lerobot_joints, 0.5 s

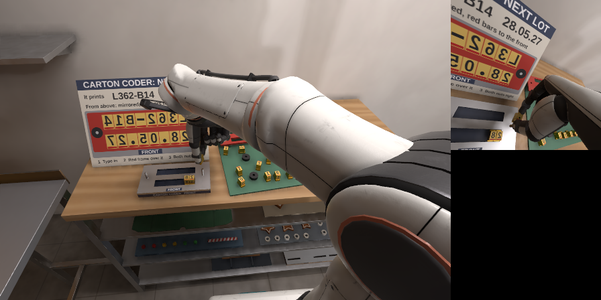R joints -29 -2 109 -46 66 45, 537 186 102, -13 3 -99, 92 -37 -13, 10, tips 29 36 178, 30 72 176, 9 62 105, -14 57 94, -31 56 87. Torso joints 381. Base. Camera 24 152 593, 73 -5 -68, -7 -100 0
{"j1.pos": -28.6, "j2.pos": -1.9, "j3.pos": 109.5, "j4.pos": -45.9, "j5.pos": 66.2, "j6.pos": 44.5, "grip.pos": 7, "thumb_x.pos": 28.8, "thumb_y.pos": 36.2, "thumb_z.pos": 177.7, "index_x.pos": 29.5, "index_y.pos": 72.1, "index_z.pos": 175.7, "middle_x.pos": 8.6, "middle_y.pos": 61.9, "middle_z.pos": 105.4, "ring_x.pos": -13.8, "ring_y.pos": 56.9, "ring_z.pos": 93.9, "little_x.pos": -31.0, "little_y.pos": 55.7, "little_z.pos": 87.3, "t1.pos": 381.0, "forward.pos": 0.0, "left.pos": 0.0, "turn_left.pos": 0.0}

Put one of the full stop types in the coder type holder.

{"j1.pos": -32.1, "j2.pos": -1.9, "j3.pos": 110.9, "j4.pos": -35.4, "j5.pos": 59.3, "j6.pos": 28.2, "grip.pos": 0, "thumb_x.pos": 29.2, "thumb_y.pos": 48.8, "thumb_z.pos": 175.1, "index_x.pos": 28.5, "index_y.pos": 61.3, "index_z.pos": 170.9, "middle_x.pos": 8.5, "middle_y.pos": 61.2, "middle_z.pos": 105.7, "ring_x.pos": -13.8, "ring_y.pos": 56.9, "ring_z.pos": 93.8, "little_x.pos": -31.2, "little_y.pos": 55.4, "little_z.pos": 87.0, "t1.pos": 381.0, "forward.pos": -0.1, "left.pos": 0.0, "turn_left.pos": 0.0}
